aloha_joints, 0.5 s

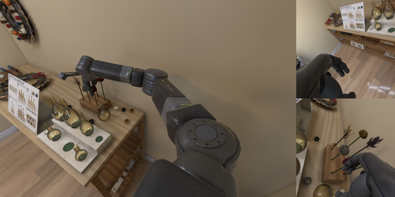R joints 77 46 -70 72 50 -72 51, 634 -377 1063, 1 0 -100, 91 -42 1, 48, tips 15 16 125, 24 78 126, 6 78 125, -10 40 66, -21 39 59. L joints 112 80 -86 108 97 -76 8, 421 361 1224, 0 -1 -100, -92 38 0, 44, tips 15 -17 124, 24 -77 125, 6 -76 125, -10 -40 66, -21 -39 59. Torso joints 386. Base. Head -57 40. Camera 38 -71 1489, 42 -65 -64, -84 -54 0
[1.954, 1.392, -1.500, 1.888, 1.698, -1.327, 0.144, 0.46, 0.015, -0.017, 0.124, 0.024, -0.077, 0.125, 0.006, -0.076, 0.125, -0.010, -0.040, 0.066, -0.021, -0.039, 0.059, 1.351, 0.809, -1.218, 1.254, 0.872, -1.265, 0.887, 0.50, 0.015, 0.016, 0.125, 0.024, 0.078, 0.126, 0.006, 0.078, 0.125, -0.010, 0.040, 0.066, -0.021, 0.039, 0.059, 0.386, 0.000, 0.000, 0.000, -1.000, 0.690]

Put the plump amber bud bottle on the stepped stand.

[1.954, 1.392, -1.500, 1.889, 1.698, -1.327, 0.144, 0.46, 0.015, -0.017, 0.124, 0.024, -0.077, 0.125, 0.006, -0.076, 0.125, -0.010, -0.040, 0.065, -0.021, -0.039, 0.059, 1.321, 0.752, -1.229, 1.206, 0.732, -1.434, 1.240, 0.50, 0.015, 0.015, 0.125, 0.024, 0.078, 0.125, 0.006, 0.079, 0.125, -0.010, 0.040, 0.066, -0.021, 0.039, 0.059, 0.386, 0.000, 0.000, 0.000, -1.000, 0.690]
